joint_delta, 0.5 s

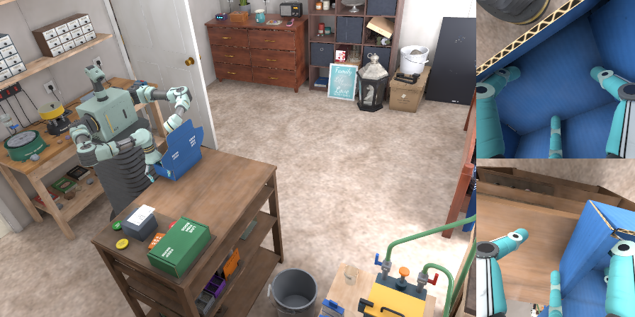R joints 98 34 -99 109 -130 99 154, 520 -151 881, 23 -5 -97, 32 95 3, 93, tips 0 -54 147, 49 25 146, -48 27 147. L joints 95 13 -99 85 -115 98 129, 525 17 856, 1 -1 -100, 4 100 -1, 114, tips 0 65 146, 57 -33 146, -55 -32 146. Torso joints 280. Base. Camera 1804 -1106 2053, -49 63 -60, 84 53 -13

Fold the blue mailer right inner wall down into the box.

R537501445642288514613485t500500500i484484497m500503500 L489500493502492491503499t500499500i499501501m499499501 B500500500
